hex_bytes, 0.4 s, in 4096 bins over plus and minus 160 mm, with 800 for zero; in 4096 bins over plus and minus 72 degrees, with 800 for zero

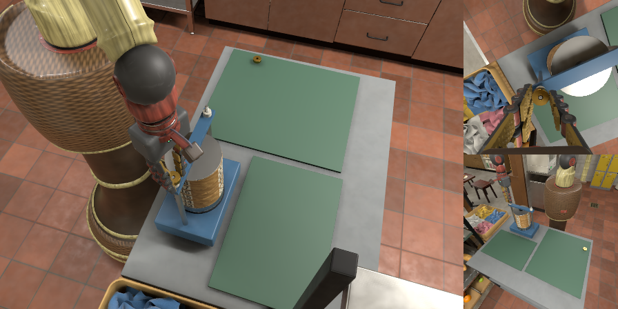R -119 652 372, 0 100 0, 65 0 76, 28. Base. Camera 959, 0 84 54, 100 0 0

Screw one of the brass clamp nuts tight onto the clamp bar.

7FF7FB801800800807B6C800800800
